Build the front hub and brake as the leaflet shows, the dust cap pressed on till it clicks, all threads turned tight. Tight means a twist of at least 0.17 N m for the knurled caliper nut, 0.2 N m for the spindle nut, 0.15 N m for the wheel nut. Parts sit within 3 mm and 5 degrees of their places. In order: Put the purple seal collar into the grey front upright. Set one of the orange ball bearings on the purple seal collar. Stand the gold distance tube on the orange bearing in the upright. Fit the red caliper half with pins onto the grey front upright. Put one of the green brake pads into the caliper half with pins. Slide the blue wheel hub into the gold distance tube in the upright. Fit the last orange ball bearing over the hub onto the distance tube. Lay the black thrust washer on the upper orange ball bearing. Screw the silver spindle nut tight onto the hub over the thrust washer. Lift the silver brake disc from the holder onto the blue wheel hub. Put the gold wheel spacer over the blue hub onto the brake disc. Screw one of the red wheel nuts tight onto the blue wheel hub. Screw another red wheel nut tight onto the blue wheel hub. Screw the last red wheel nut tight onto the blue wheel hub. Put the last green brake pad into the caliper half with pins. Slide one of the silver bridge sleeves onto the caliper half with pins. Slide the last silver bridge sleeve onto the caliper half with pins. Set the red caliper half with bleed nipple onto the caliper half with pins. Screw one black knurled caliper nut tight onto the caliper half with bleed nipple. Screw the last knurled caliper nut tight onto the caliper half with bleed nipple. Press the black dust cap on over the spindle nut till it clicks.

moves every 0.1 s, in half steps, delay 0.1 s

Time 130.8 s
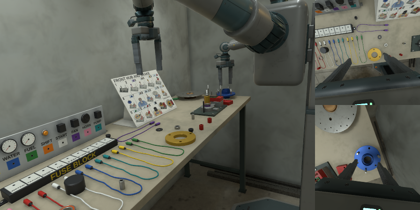C514 R619576655500600500591500541077e700494631 L490524479500600500556500583128e497450394

hold
hold
R501498496
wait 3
R500514498
R502532498
R502554498
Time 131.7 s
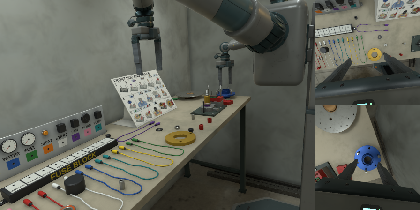C514 R619576655500600500591500541077e700494631 L490524479500600500556500583128e497450394

R502564498
R502562498
R502550498
R500528498
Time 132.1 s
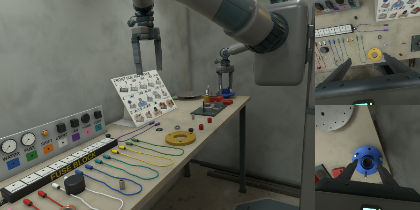C514 R619587655500600500591500541077e698495632 L490524479500600500556500583128e497450394

hold
hold
hold
R500498498500500500460
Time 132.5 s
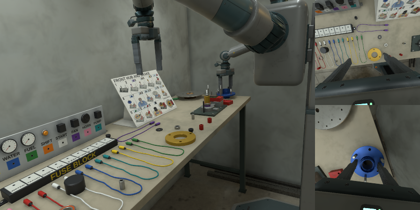C514 R619591655500600500591500541077e697496633 L490524479500600500556500583128e497450394

R500498498500500500460
R500498498500500500460
R500498498500500500490
R502494498500500500490
R502478498500500500490
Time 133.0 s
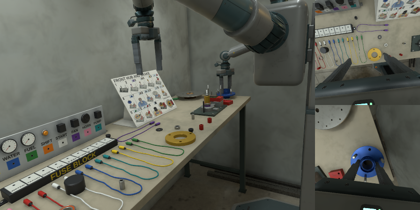C514 R619591655500600500591500541059e697496633 L490524479500600500556500583128e497450394

R500454498
R497418496
R492390487
R477386461
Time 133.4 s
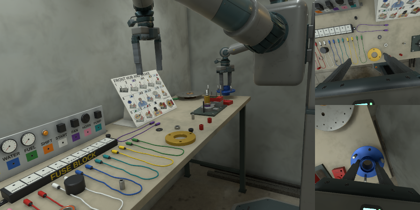C514 R619585655500600500591500541059e698495632 L490524479500600500556500583128e497450394

R458400434
R443418412500498500500
R434430401
R432436397e436464524
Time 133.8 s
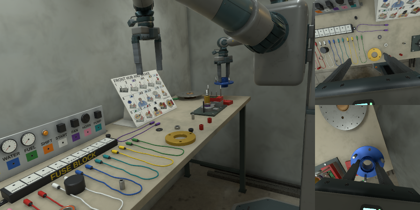C514 R612566643500600500591500541059e697493633 L490524479500600500556500583128e497450394

R433440395e426458525
R431442392e420450524
R431448390500498500500e408448523
R430456388e399450521
